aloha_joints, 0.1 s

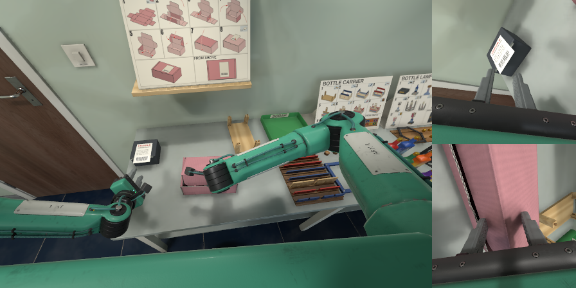R joints 74 22 -107 122 35 -90 20, 466 -29 848, 52 -2 -85, 85 -2 52, 54. L joints 68 61 -123 134 -26 -83 44, 473 283 864, 91 8 -40, -35 -36 -87, 30. Torso joints 653. Base. Head -4 50. Camera 131 -4 1440, 64 -4 -77, -7 -100 0
[1.184, 1.058, -2.155, 2.339, -0.452, -1.454, 0.771, 0.27, 1.289, 0.381, -1.868, 2.136, 0.603, -1.563, 0.343, 0.49, 0.653, 0.000, 0.000, 0.000, -0.069, 0.873]

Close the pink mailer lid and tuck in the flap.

[1.178, 1.081, -2.163, 2.283, -0.509, -1.392, 0.657, 0.27, 1.259, 0.381, -1.877, 2.132, 0.611, -1.550, 0.348, 0.57, 0.655, 0.000, 0.000, 0.000, -0.069, 0.873]
